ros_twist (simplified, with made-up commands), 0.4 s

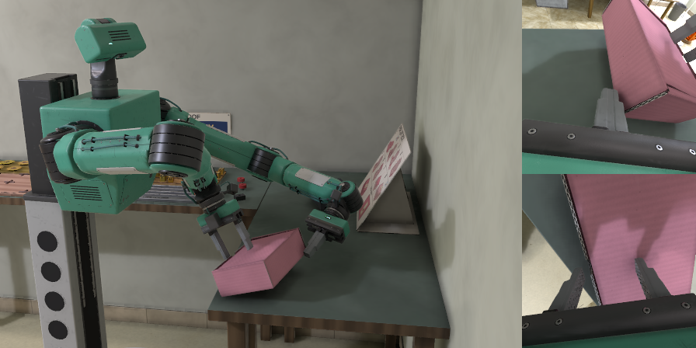R 454 -122 84, 48 -11 -87, 85 -18 49, 68. L 633 -53 62, -41 -76 -51, -90 41 12, 0. Base. Camera 843 -1487 714, -22 93 -29, 97 23 -1

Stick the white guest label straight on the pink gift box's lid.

right_twist: {linear: {x: -0.001, y: -0.002, z: 0.017}, angular: {x: 0.01, y: 0.00, z: 0.00}}
right_gripper: {position: 0.068}
left_twist: {linear: {x: 0.006, y: 0.009, z: 0.016}, angular: {x: 0.00, y: 0.00, z: 0.00}}
left_gripper: {position: 0.000}
cmd_vel: {linear: {x: 0.001, y: 0.001}, angular: {z: 0.001}}
